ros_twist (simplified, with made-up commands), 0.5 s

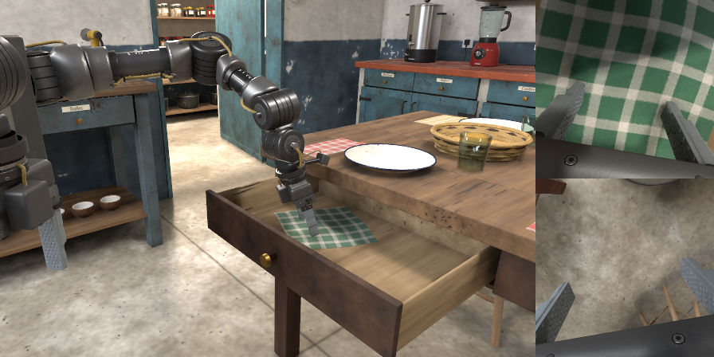R 367 -212 842, 0 0 -100, 0 100 0, 110. L 636 364 650, 29 10 -95, 33 -94 0, 80. Camera 656 -510 1084, -12 93 -35, 99 13 0

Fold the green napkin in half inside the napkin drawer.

right_twist: {linear: {x: 0.000, y: 0.000, z: 0.000}, angular: {x: 0.00, y: 0.00, z: 0.00}}
right_gripper: {position: 0.110}
left_twist: {linear: {x: -0.051, y: -0.073, z: -0.003}, angular: {x: 0.00, y: 0.00, z: 0.42}}
left_gripper: {position: 0.080}
